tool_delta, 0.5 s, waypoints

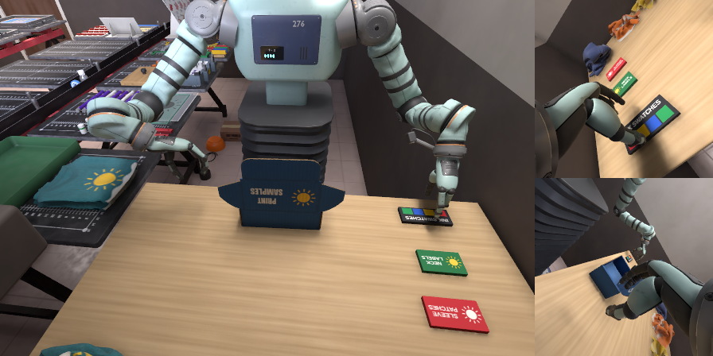R -193 420 526, 25 96 -10, 96 -23 13, 44, tips 13 11 105, 18 68 105, 3 68 105. L 389 504 489, 0 100 0, 13 0 99, 42, tips 13 -2 105, 13 -76 106, 5 -37 62. Base. Camera 562, -2 64 76, 100 3 0

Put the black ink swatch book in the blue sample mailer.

R500500500500500500501t500500500i500500501m500500500 L500504532501499499503t500502499i500498499m500500501 B500500500
